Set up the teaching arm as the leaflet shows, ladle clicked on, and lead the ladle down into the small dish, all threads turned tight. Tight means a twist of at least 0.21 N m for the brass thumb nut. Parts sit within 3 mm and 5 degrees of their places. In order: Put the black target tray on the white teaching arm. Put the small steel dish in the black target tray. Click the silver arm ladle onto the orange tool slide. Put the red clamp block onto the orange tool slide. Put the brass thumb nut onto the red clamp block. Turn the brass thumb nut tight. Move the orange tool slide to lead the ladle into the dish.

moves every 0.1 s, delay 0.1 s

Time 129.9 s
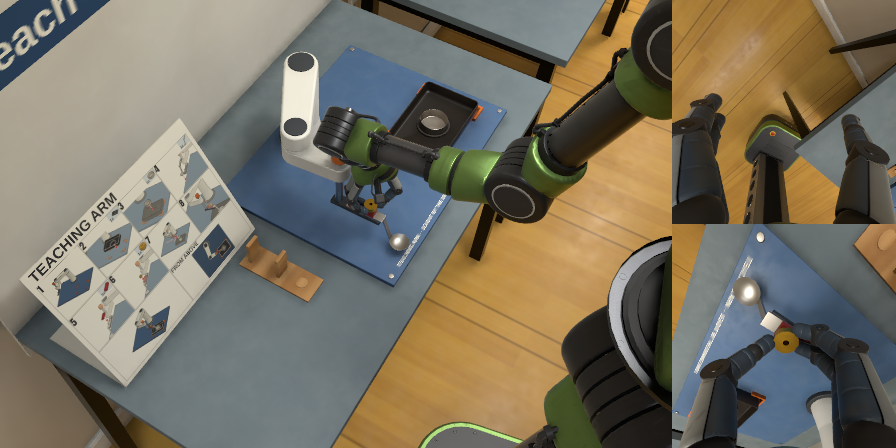C555 R522798472500600500401500483018t500482644i512517646m488518646e576719425 L438783301488599508481490598126t500575645i512426647m488426647e533719298

R501499501500500500500t500509497i500493498m500492498
R501499500500498500500t500504499i500497499m500497499
R501499500500493500500t500499500i500501500m500501500
R500499500500477500500t500498500i500502500m500502500
R500499501500458501500t500497500i500503500m500503500
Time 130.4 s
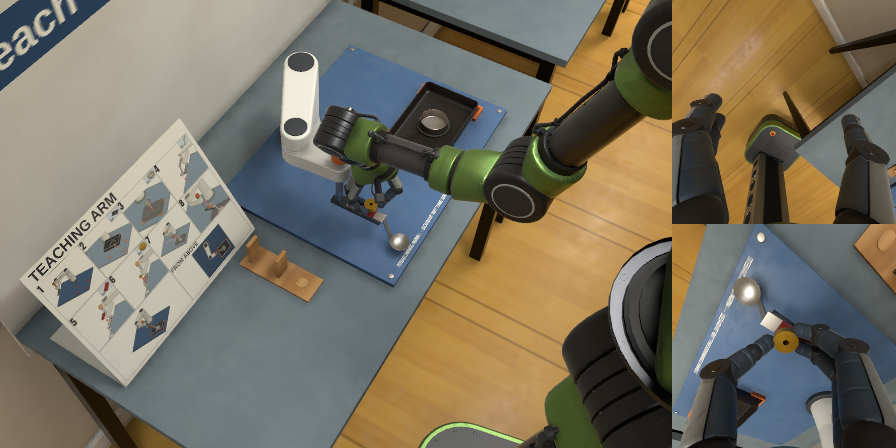C555 R522798472500600500402500481020t500481645i512519646m488519646e576719425 L439783301488599508481490598126t500575645i512426647m488426647e533719298

R501499500500444501500
R501499500501438500500
R501500500501437500500t500499500m500501500
R501500500501436500500t500498500i500501500m500501500
R501500500501436501500m500501500
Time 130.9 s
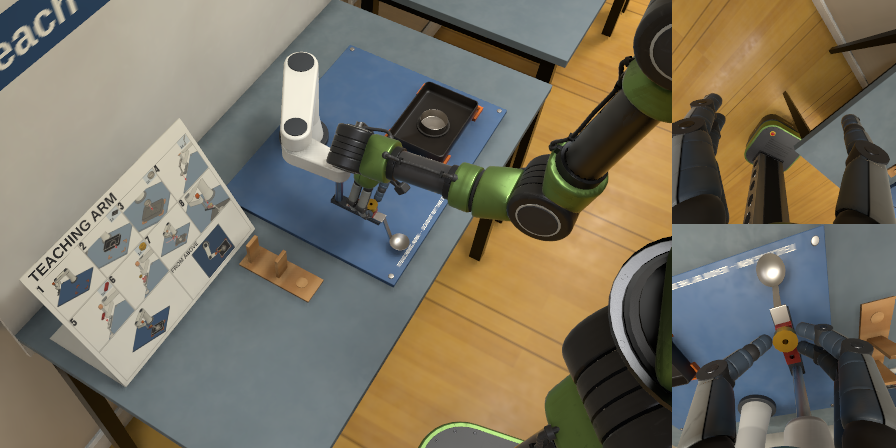C555 R521798472500600499442499418026t500478645i512521646m488522646e585723418 L439783301488599508481490598126t500575645i512426647m488426647e533719298

R501499500501436501500i500501500m500501500
R501499500500438502500
R501499500500440502500m500501500
R500499501501456502500
R500499501502476502500
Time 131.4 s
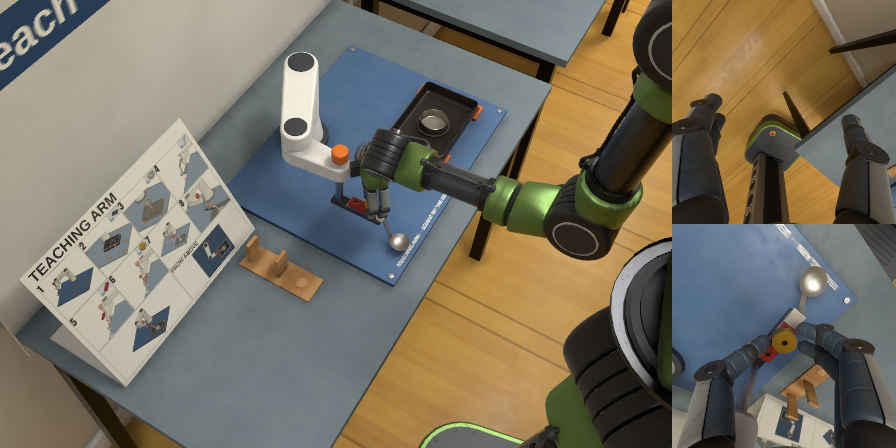C555 R521798472501600498533498406029t500476645i512522646m488523646e598724411 L439783301488599508481490598126t500575645i512426647m488426647e533719298

hold
hold
hold
R502500499499501500500t500501500i500499500m500498500
R502500499499504500500t500504500i500496500m500496500
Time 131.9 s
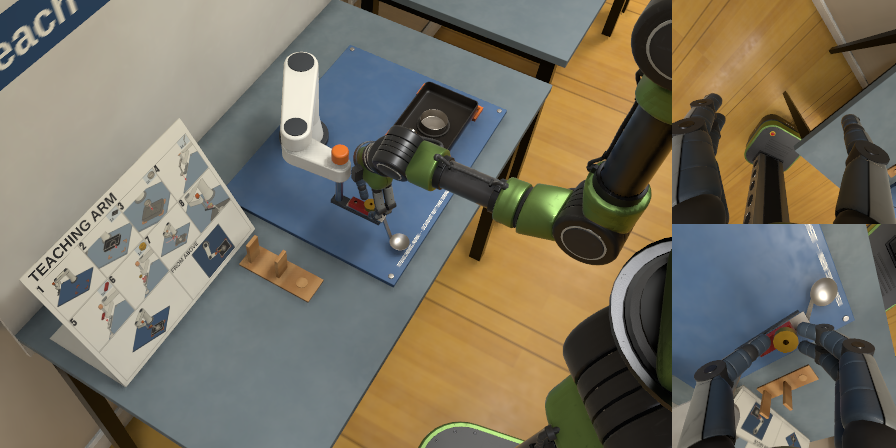C555 R521798472500600500552500415029t500476645i512522646m488523646e601724410 L438783301488599508481490598126t500575645i512426647m488426647e533719298

R502500499499518500500m500496500
R501500500499534500500t500504500i500496500m500496500
R501500500500550499500t500502499i500499499m500498499
R501500500500561499500t500511496i500493498m500493498
R501499500500566499500t500519492i500488496m500487495
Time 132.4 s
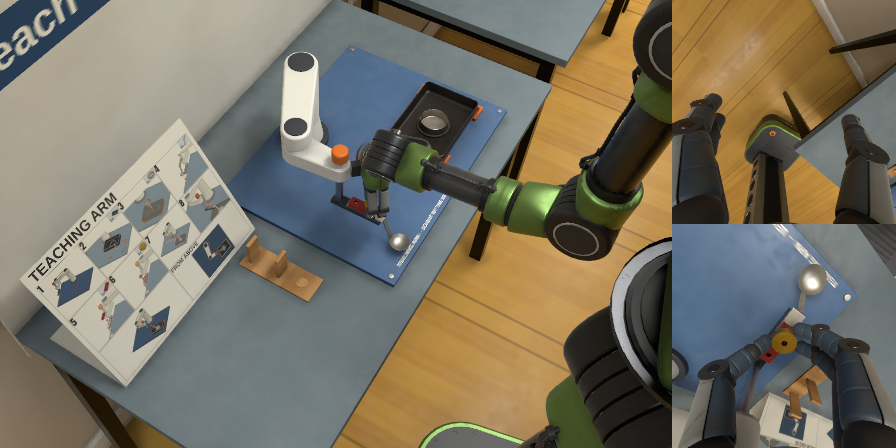C555 R522798472500600499512499401022t500479645i512518645m488518646e598724411 L439783301488599508481490598126t500575645i512426647m488426647e533719298

R501499500500568499500t500522490i500485495m500484494
R502499500500568499500i500487495
R501498499500568499500t500521491i500485494m500483493
R501498499500569499500t500520492m500483494
R501498500500565498500t500517493i500487495m500485494
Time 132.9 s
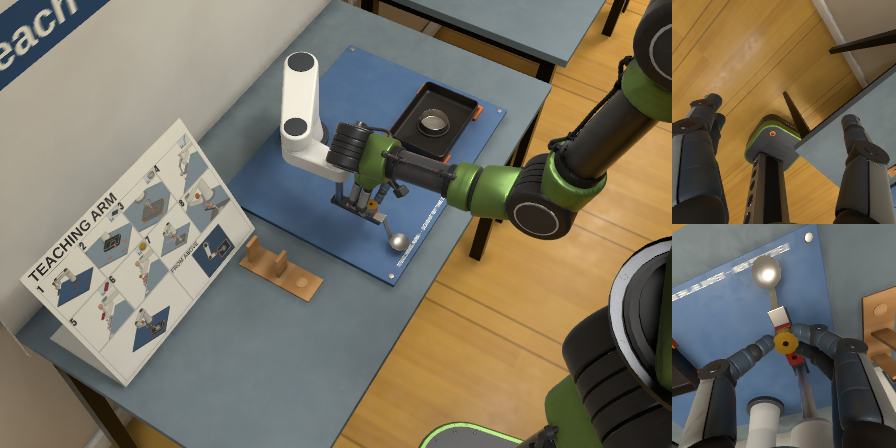C555 R522799472499600499422499438017t500482644i512516645m488517646e583722419 L439783301488599508481490598126t500575645i512426647m488426647e533719298

R501498500499546498500t500518492
Rt500519492i500486495m500484494
hold
Rt500513496i500490497m500489497
R501498500500500500500t500512496i500491497m500490497
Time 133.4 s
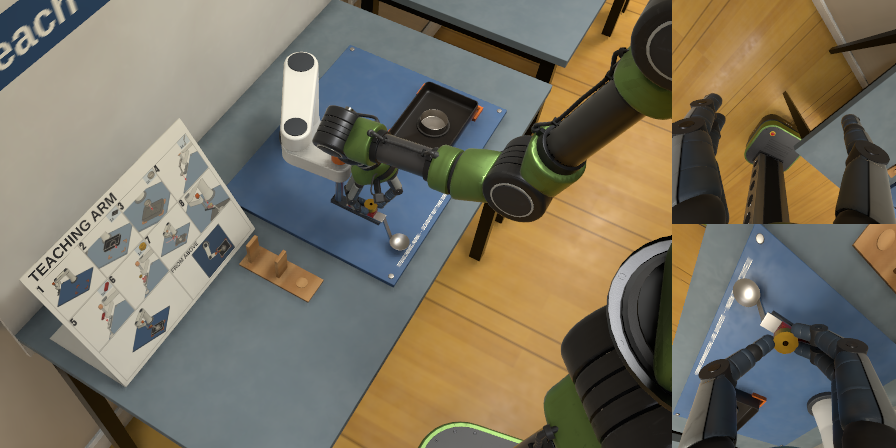C555 R522799472500600499401500484018t500482644i512516645m488517646e575719425 L439783301488599508481490598126t500575645i512426647m488426647e533719298

Rt500509497i500493498m500492498
R501499500500498500500t500503499i500497499m500497499
R501499500500492500500t500499500i500501500m500500499
R501499501500475501500t500498500i500502500m500502500
R501499501500456501500i500502500m500502500
R501500500500443501500t500499499
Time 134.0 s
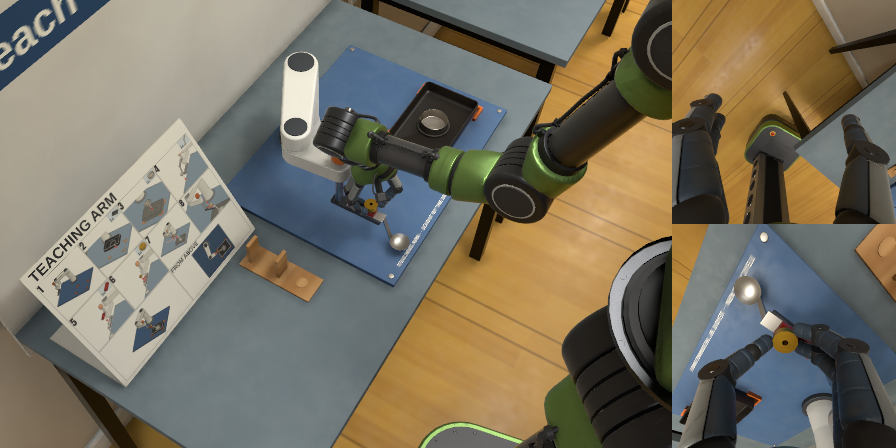C555 R522798472500600499404500474022t500480645i512518646m488519646e576720424 L439783301488599508481490598126t500575645i512426647m488426647e533719298

R501500500501438500500
R501500500501437501500
R501499500501436501500
R501499500501436501500i500501500m500501500
R501499500501437501500
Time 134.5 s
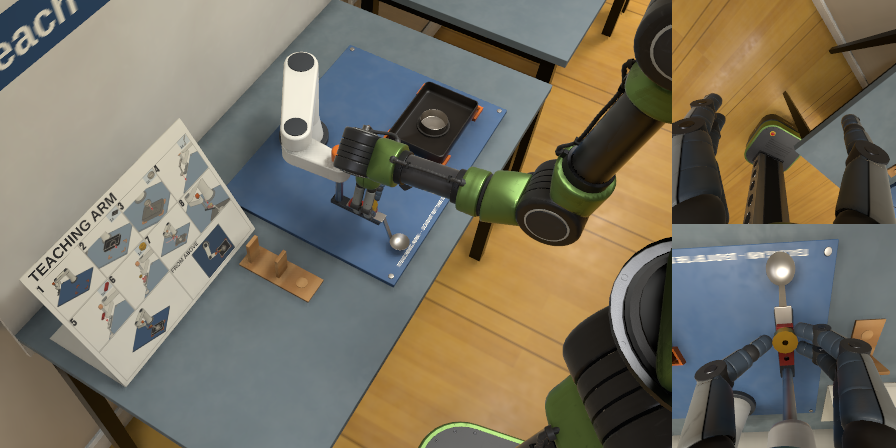C555 R522798472500600498461498408024t500479644i512520646m488520646e589723416 L439783301488599508481490598126t500575645i512426647m488426647e533719298

R501500500501438502500t500500501m500501500
R501500500501441502500i500501500m500501500
R500499500501458502500
R500499501501478502500
hold
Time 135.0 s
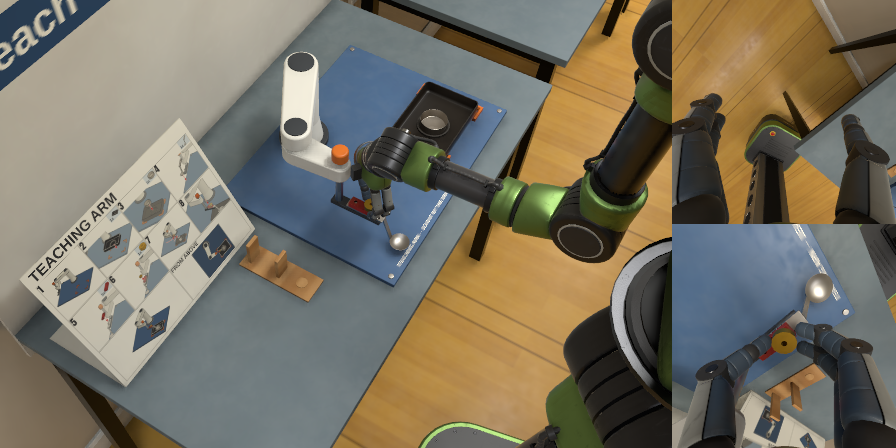C555 R521798472501600499546499411026t500478645i512521646m488521646e600724410 L439783301488599508481490598126t500575645i512426647m488426647e533719298

hold
Rt500499500i500501500m500501500
Rt500502501i500498501m500498501
Rt500503501i500496501m500496501
R502499499500503500500
R502499499500516500500t500506498i500496499m500496499
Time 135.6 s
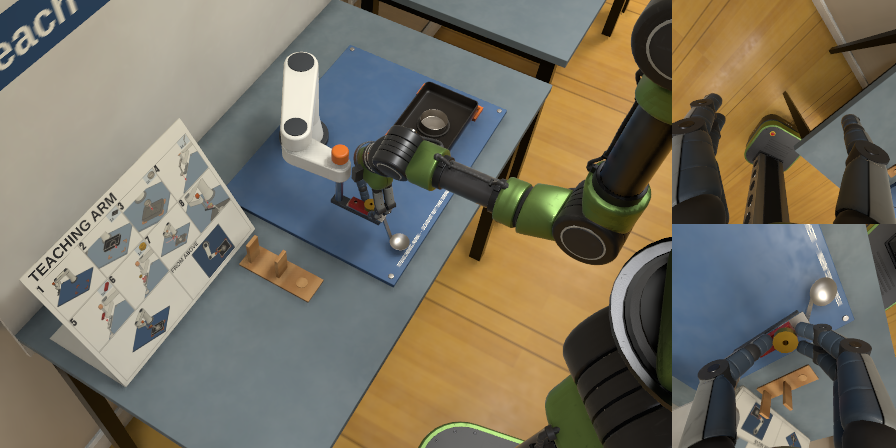C555 R521798472500600500552500414024t500479646i512520647m488520647e601724410 L439783301488599508481490598126t500575645i512426647m488426647e533719298

R502499499500533499500t500510496i500493497m500493497
R501500500499549499500t500509496i500495497m500495497
R501500500500560499500t500508497i500497499
R501499500500566500500t500510496i500496498m500495498
R502499499501568499500t500514494i500492497m500491497
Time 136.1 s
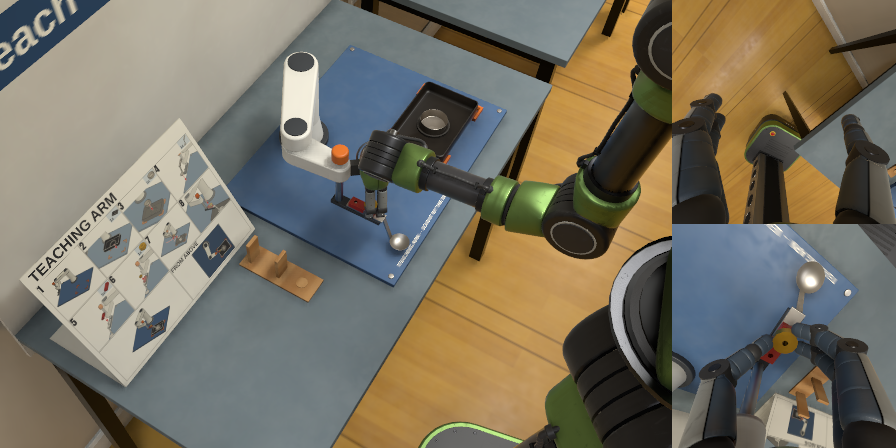C555 R521799472500600499504499400020t500481645i512517646m488518646e596724413 L439783301488599508481490598126t500575645i512426647m488426647e533719298

R501499499500569499500t500517493i500490496m500488496
R501498499500569499500t500517493i500488496m500487496
R501498500500569499500t500517493m500486495
R501498500500566498500t500517493i500488496m500485495
R501498500499548498500
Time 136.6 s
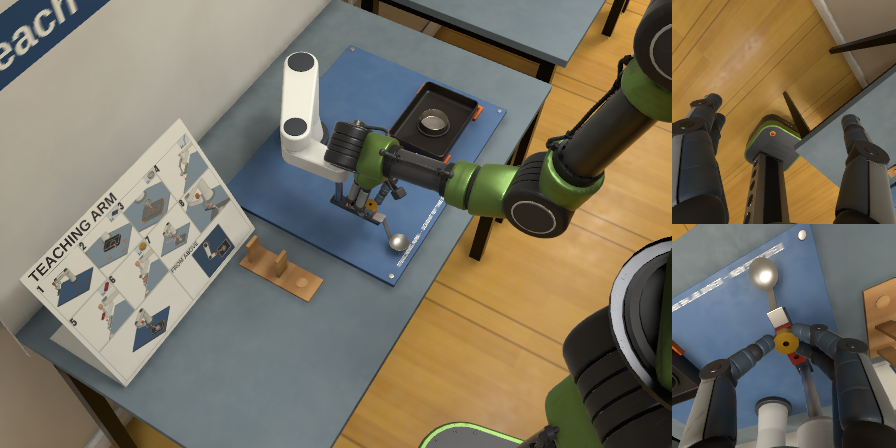C555 R522799472499600500417499444018t500482644i512516645m488518646e581721421 L439783301488599508481490598126t500575645i512426647m488426647e533719298

R501498501499526499500
hold
hold
hold
R501498501500498500500t500513495i500491497m500489496
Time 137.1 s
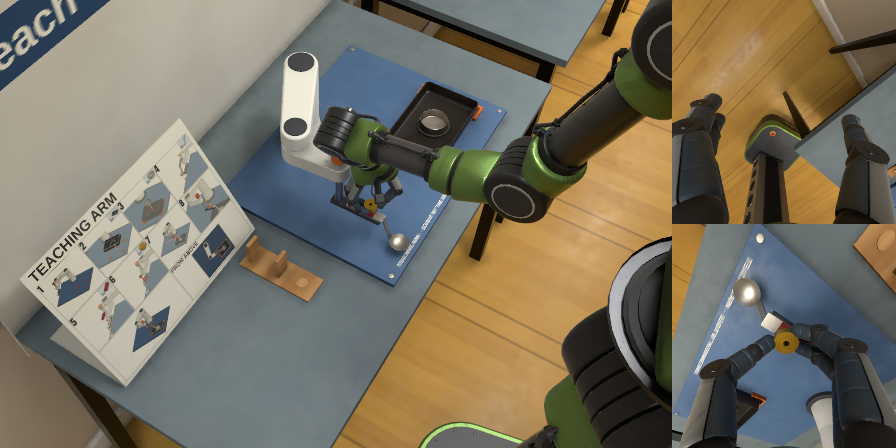C555 R522799472500600500401500483018t500483644i512517646m488518646e576719425 L439783301488599508481490598126t500575645i512426647m488426647e533719298

R501498501500492500500t500505499i500496499m500496499
R501499501500475500500t500499500i500501500m500501500
R500499501500456500500t500498500i500502500m500502500
R501499501500443500500t500498500i500502500m500503500
R501499500500438500500m500502500
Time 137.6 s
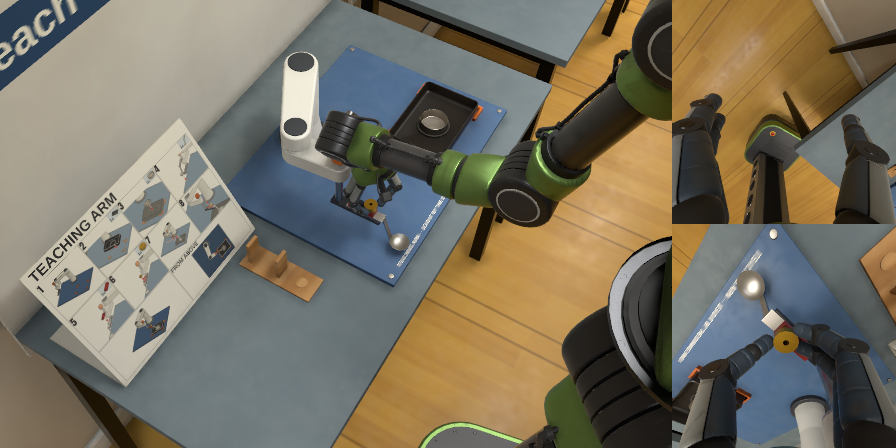C555 R522798472500600499409499459022t500480645i512519646m488520646e578720423 L439783301488599508481490598126t500575645i512426647m488426647e533719298

R501499500501437501500m500501500
R501499500501437501500
R501499500501437501500
R501500500501437501500t500499500i500502500
R501500499500437501500
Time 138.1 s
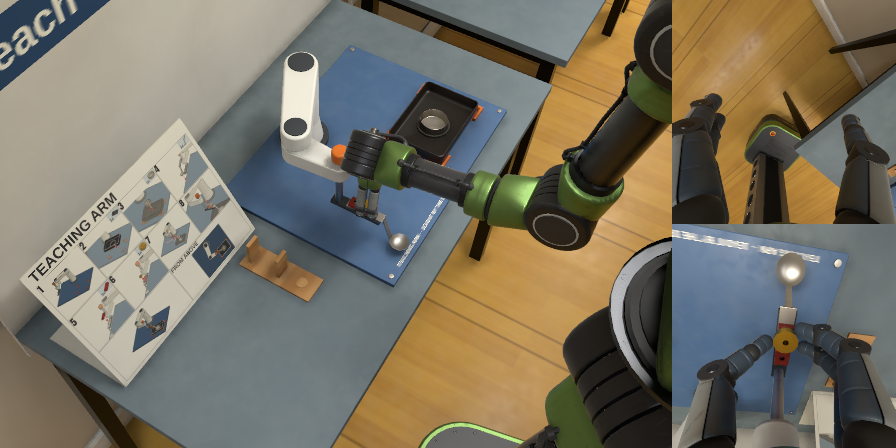C555 R522798472501600499479499402024t500479645i512520646m488522646e592724415 L439783301488599508481490598126t500575645i512426647m488426647e533719298

R501500500500441502500
R500499500501458502500
R500499501501478502500
hold
Rm500501500
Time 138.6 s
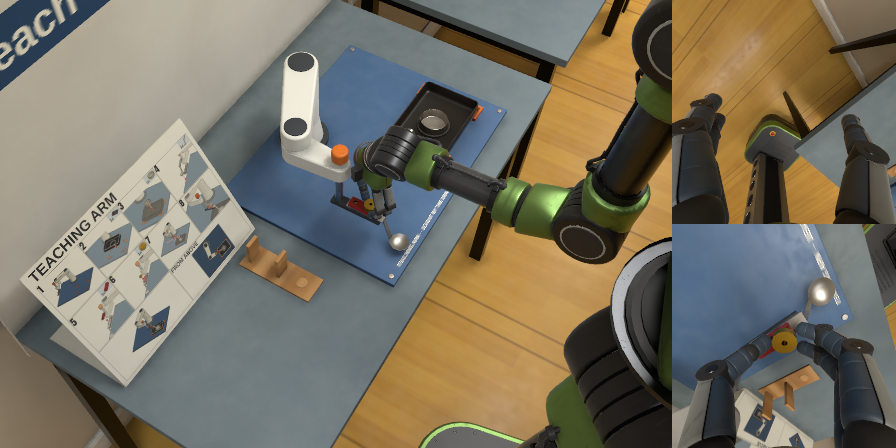C555 R521798472500600500551500414027t500478645i512522646m488522646e600724410 L439783301488599508481490598126t500575645i512426647m488426647e533719298

Rt500499500i500501500
Rt500502501i500498501m500498501
Rt500503501i500496501m500496501
R502500500500503500500t500504500m500495500
R502500500500517500500t500506498i500495498m500495498
R502500499500533500500t500510496i500493497m500493497
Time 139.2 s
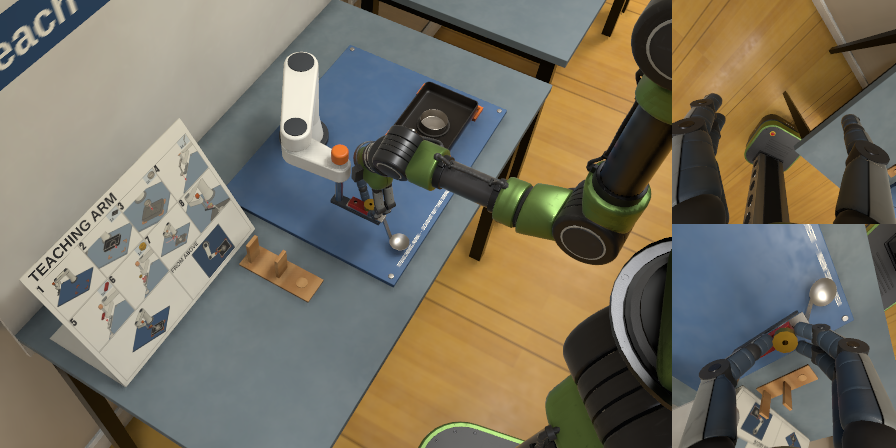C555 R521798472500600500551500414022t500480646i512519647m488519647e601724410 L439783301488599508481490598126t500575645i512426647m488426647e533719298

R501500499500549500500
R501500500500560500500t500511496i500494498m500493498
R502499500500566500500t500514495i500492498m500490497
R502499500500568499500t500515494i500491497
R501499500500569499500i500490497m500488496
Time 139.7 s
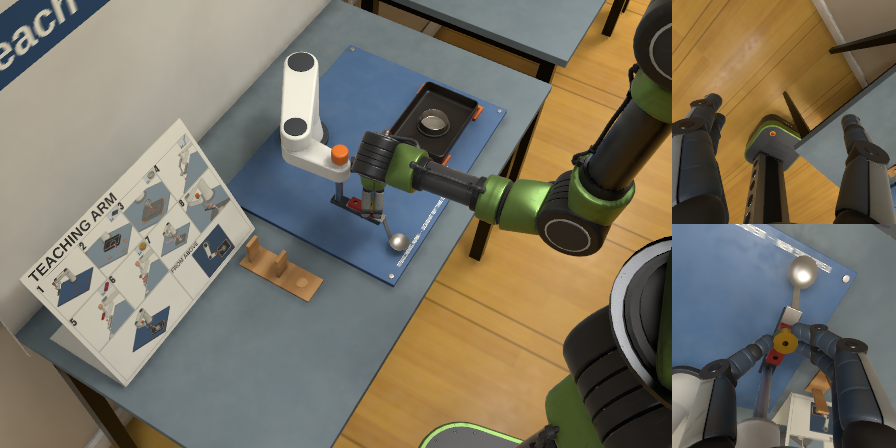C555 R522799472499600499484499401019t500481645i512516646m488518646e593724414 L439783301488599508481490598126t500575645i512426647m488426647e533719298

R501499499500569498500t500514495
R501499500500569499500t500513495
R501499500499566499500
R501499500499548499500
Rt500512496i500491497m500489497
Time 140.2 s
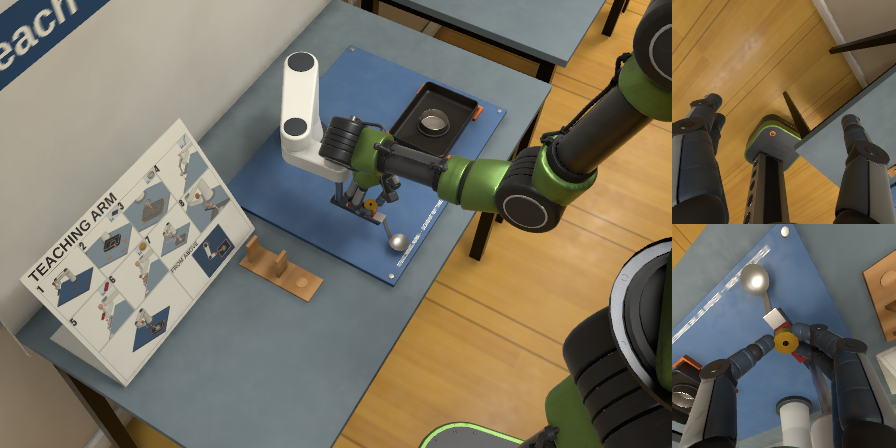C555 R522799472499600500407499462018t500482644i512517646m488518646e578721423 L439783301488599508481490598126t500575645i512426647m488426647e533719298

R501499501
hold
hold
R501499501500498500500t500507498i500495498m500494498
R501499501500492500500t500501500i500499500m500499500
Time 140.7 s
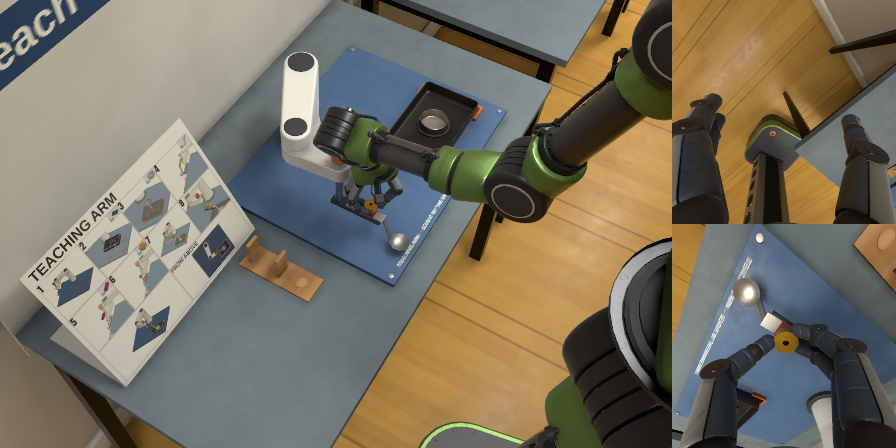C555 R522799472500600500401500483018t500482645i512517646m488518646e576719425 L439783301488599508481490598126t500575645i512426647m488426647e533719298

R501499501500475500500t500499500i500501500m500501500
R501499501500456501500t500498500i500502500m500503500
R501500500500443500500t500497500i500503500m500504500
R501500500500438500500
R501499500501437500500i500502500
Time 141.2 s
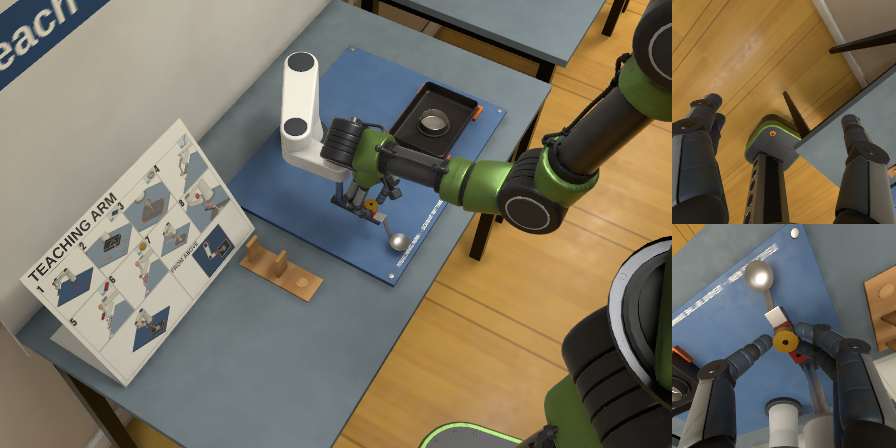C555 R522798472500600499423499436025t500478645i512520646m488521647e581721421 L439783301488599508481490598126t500575645i512426647m488426647e533719298

R501499500501436501500t500499500i500502500m500501500
R501499500501436501500t500499500m500501500
R501500500501436501500t500499500
R501500500501438501500t500499500i500501500
R500499500501441502500t500499500
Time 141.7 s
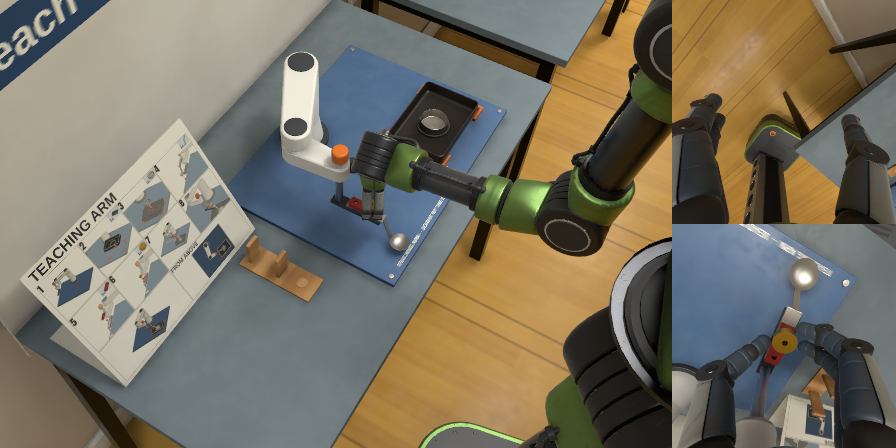C555 R522799472501600499508499400029t500477645i512522646m488523647e594724413 L439783301488599508481490598126t500575645i512426647m488426647e533719298

R500499500501458502500
R500499501501478502500
hold
hold
hold
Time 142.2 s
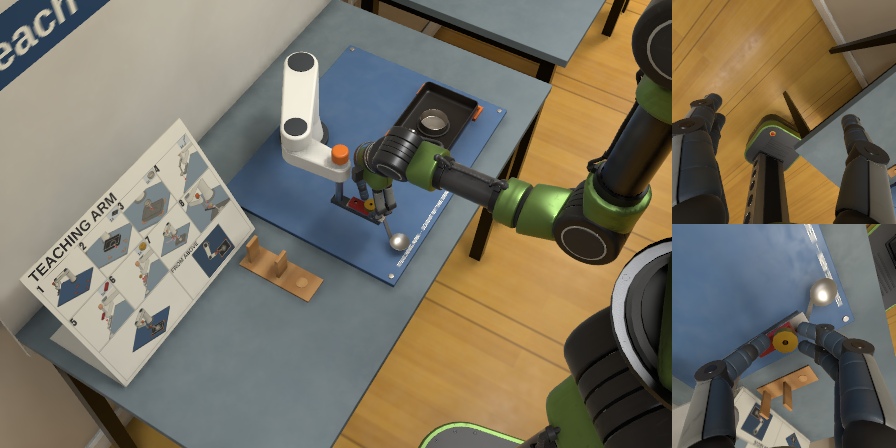C555 R521798472500600500552500414030t500476645i512523646m488523647e601724410 L439783301488599508481490598126t500575645i512426647m488426647e533719298

R501500500499501500500t500503500i500497500m500496500
R502499500499504500500t500504500i500495500m500495500
R502499499499518500500t500504500m500495500
R502500499500534499500t500503499i500498499m500497499
R501500500500550499500t500512495i500492497m500490496
R501500500500561499500t500521491i500486495m500485494
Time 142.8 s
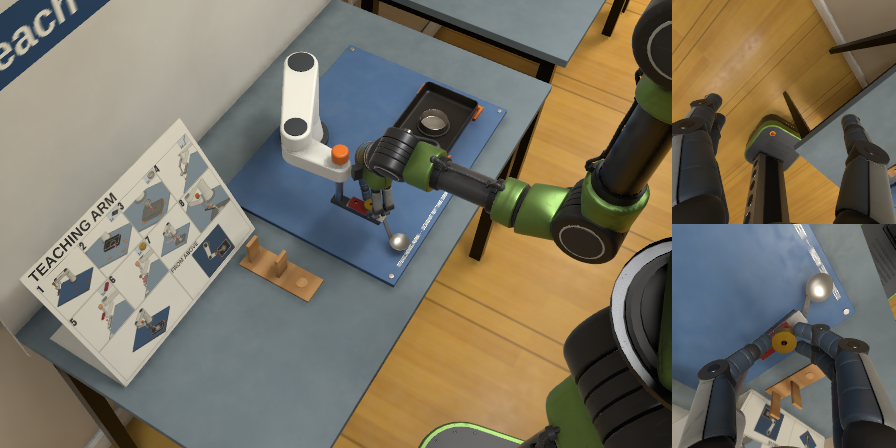C555 R522798472500600499536499407023t500479645i512519646m488519647e599724410 L439783301488599508481490598126t500575645i512426647m488426647e533719298

R501499500500566500500t500519492
R501499500501568499500t500519492i500488496m500486495
R501499500501568499500t500519492i500487495m500485494
R501498500500568499500
R501498500500568499500i500487495
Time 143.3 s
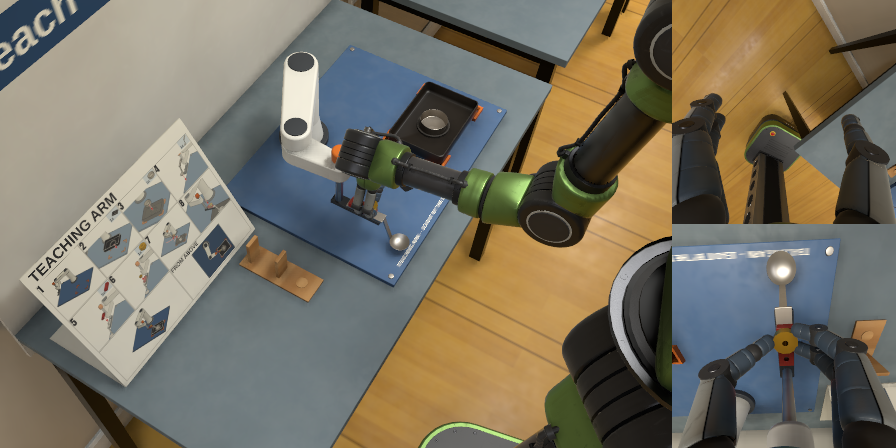C555 R522799472499600500444499417018t500482644i512516645m488517646e586723417 L439783301488599508481490598126t500575645i512426647m488426647e533719298

R501498500499565499500
R501498500499546499500t500517493i500488495m500486495
hold
hold
hold
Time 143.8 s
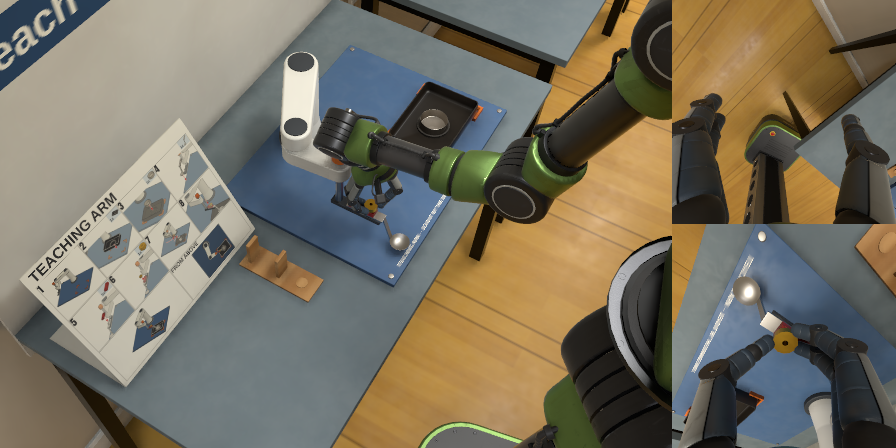C555 R522799472500600500402500482018t500482644i512516645m488517646e576719425 L438783301488599508481490598126t500575645i512426647m488426647e533719298

Rt500514495i500490497m500488496
Rt500509497i500494498m500492498
R501499500500498500500t500503499i500498499m500497499
R501499500500493500500t500499500i500501500m500501500
R501499500500475500500t500498500i500502500m500502500
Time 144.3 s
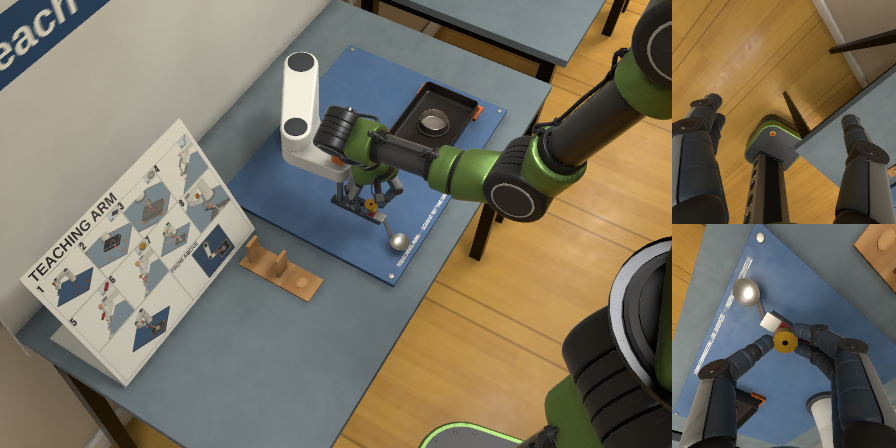C555 R522799472500600500402500482020t500481644i512517645m488518646e576719425 L439783301488599508481490598126t500575645i512426647m488426647e533719298

R501499500500456500500t500498500i500502500m500502500
R501500500500443500500
R501499500500438501500
R501499500501437501500
R501499500501436501500
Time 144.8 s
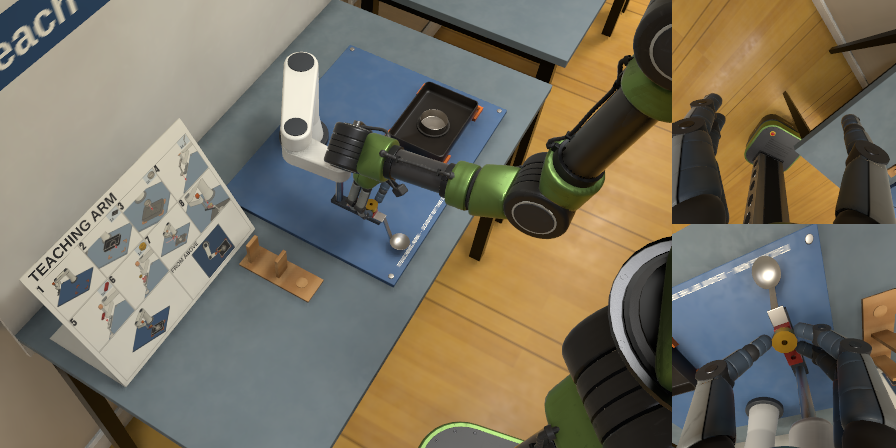C555 R522798472500600498436499423024t500478644i512519646m488520646e583722420 L439783301488599508481490598126t500575645i512426647m488426647e533719298

R501500500501436501500
R501500500501437501500
R501500500501438501500
R500499500501441502500
R500499501501458502500
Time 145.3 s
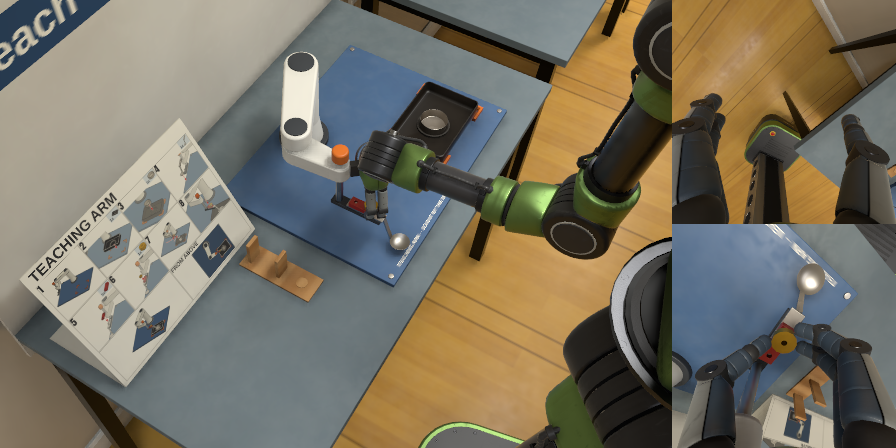C555 R522799472502600499526499403025t500478644i512519646m488520646e597724412 L439783301488599508481490598126t500575645i512426647m488426647e533719298

R500499501501478502500
Rt500501499
Rt500501500i500501500m500502500
Rt500500501i500502500
Ri500499501m500497500
Rt500503501i500497501
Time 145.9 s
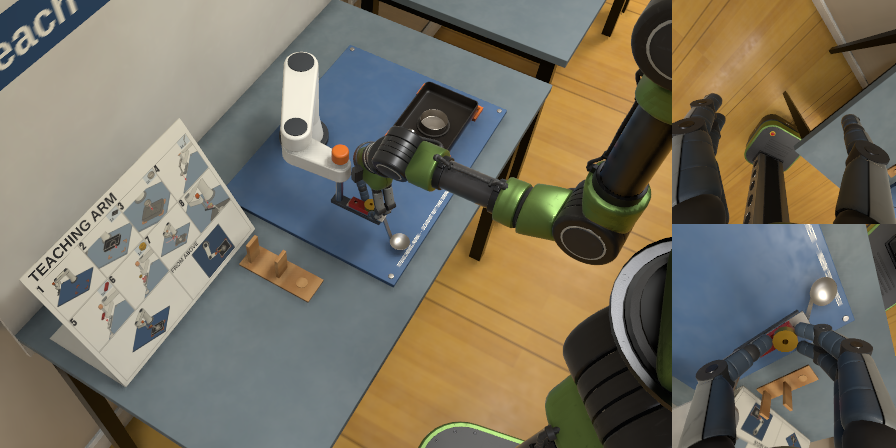C555 R521798472500600500552500414025t500478645i512521646m488521646e601724410 L439783301488599508481490598126t500575645i512426647m488426647e533719298

R501500499
R500500499499499500500t500504500i500495500m500499500
Rt500505498i500496499m500497499
Rt500518492i500487495m500487495
R501500499500500500500t500524488i500482492m500482493
Ri500481492m500483493
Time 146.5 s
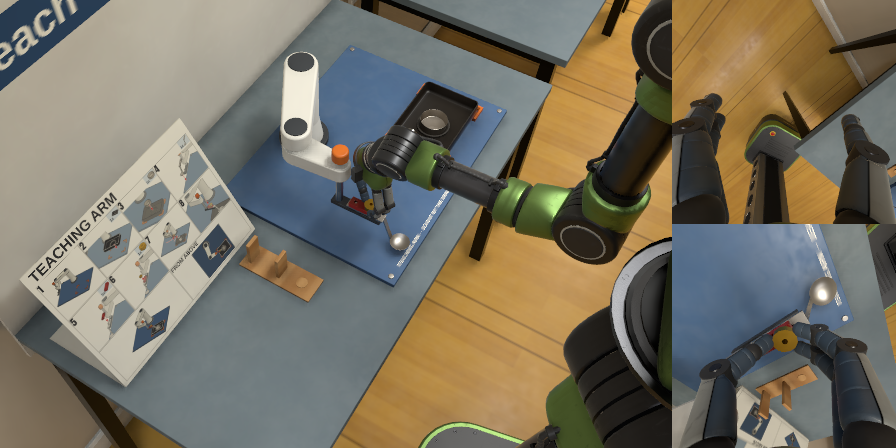C555 R521798472500600499552499415019t500481645i512517647m488517646e600724410 L439783301488599508481490598126t500575645i512426647m488426647e533719298

Rt500526487i500478491m500480492
Rt500529484i500475488m500478490
Rt500531483i500474488m500477490
hold
R502499499500501500500m500478490
R502499500500506500500
R502499500500514500500
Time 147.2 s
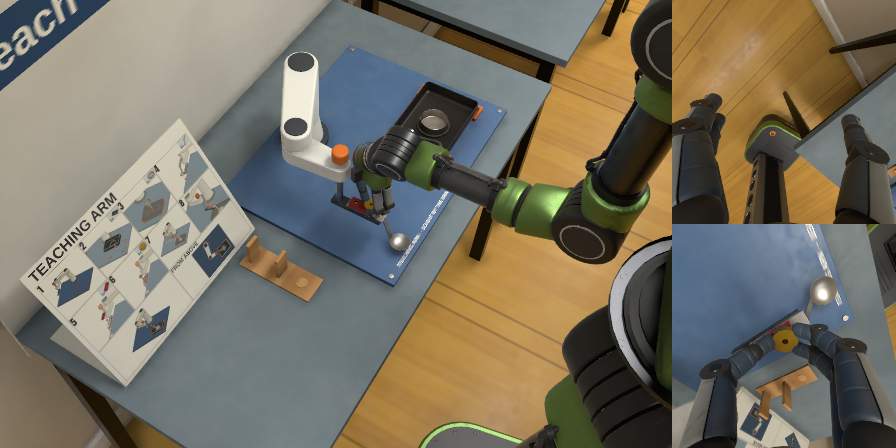C555 R521799472500600499552499414016t500482644i512517646m488515645e600724410 L439783301488599508481490598126t500575645i512426647m488426647e533719298

R502499499500525500500
R502499499500535500500
R502499499500541500500
R502499499501543500500
R502499499501544499500
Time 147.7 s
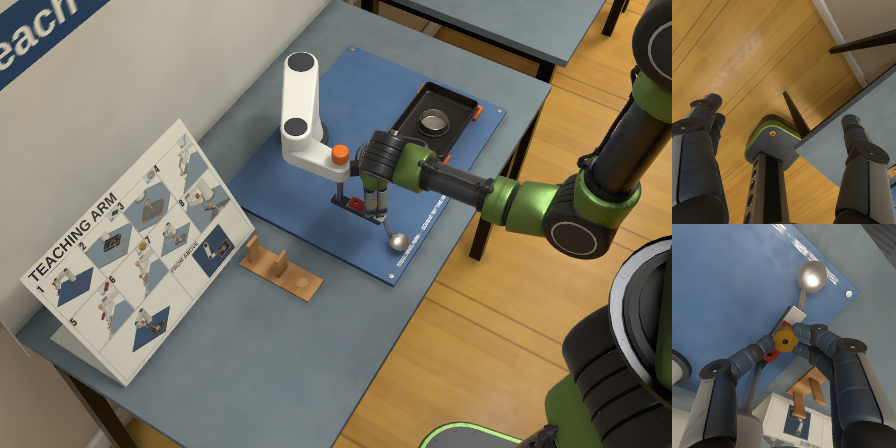C555 R521799472500600499511499401016t500482644i512517646m488515645e597724412 L439783301488599508481490598126t500575645i512426647m488426647e533719298

R503499499500544499500
R503499499500544499500
R503499499500544499500
R503499499500544499500t500530484i500475488m500479491
R502499499500544499500
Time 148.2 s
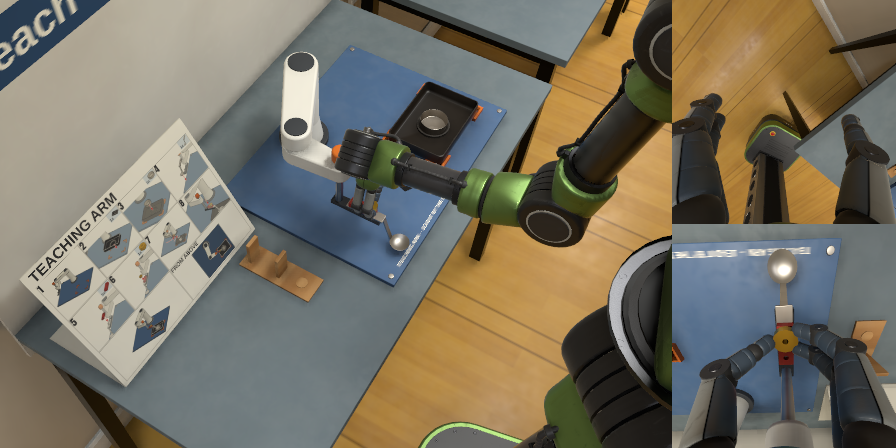C555 R521799472499600500448499414016t500483644i512517646m488515645e588723417 L438783301488599508481490598126t500575645i512426647m488426647e533719298

R502499499500544499500
R502499499500543499500
R502499499499543499500
R502499499499542500500
R502499499499530499500
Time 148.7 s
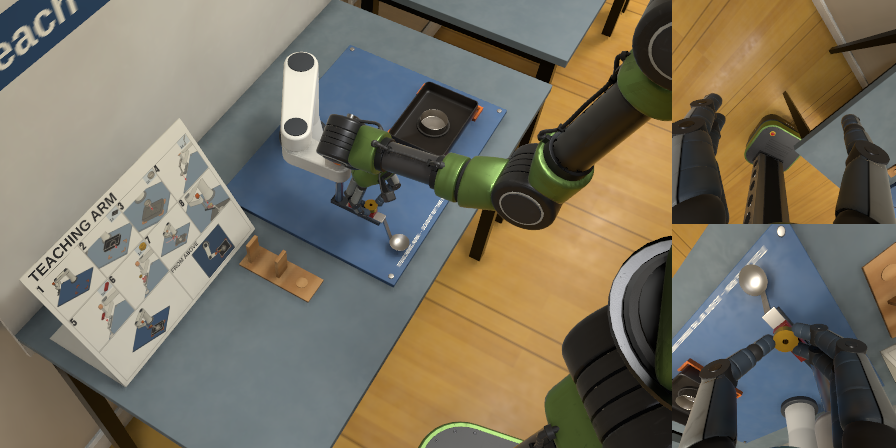C555 R522799472500600500407499464016t500483644i512517646m488515645e578721423 L439783301488599508481490598126t500575645i512426647m488426647e533719298

R502499499500516499500
hold
R502499499500501500500
hold
Rt500524488i500479491m500483493
R501499500500499500500t500509496i500492497m500493497
